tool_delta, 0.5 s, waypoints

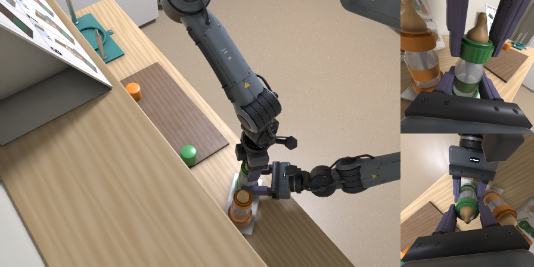R 147 1058 575, 0 100 0, 18 0 -98, 49. L 143 1127 575, -96 24 14, 14 1 99, 53. Base. Camera 1197, 1 84 54, 100 -1 0

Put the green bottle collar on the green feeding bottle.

R500500503500500593490 L500501500500500500490 B500500500
